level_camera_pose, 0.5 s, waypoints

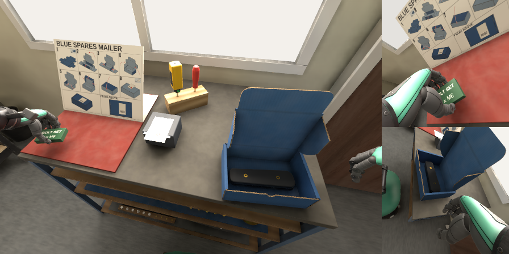R 434 405 172, 11 98 -14, -64 18 75, 42, tips 15 18 124, 21 75 126, 4 75 125, -12 76 122, -28 77 109. L -516 470 399, 0 100 -1, 7 -1 -100, 50, tips 16 -13 124, 21 -79 125, 4 -79 125, -13 -78 122, -28 -90 109. Base. Head 8 41. Camera 1302, -1 74 67, 100 2 0
R608601293511598486436518575042t500500500i500500500m500500500r500500500l500500500 L371617350500600499507499400050t500500500i500500500m500500500r500500500l500500500 B500500500 E500500

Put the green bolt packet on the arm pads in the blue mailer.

L387604350500600500506500400036t499488498i500506500m500504500r500502500 E500499
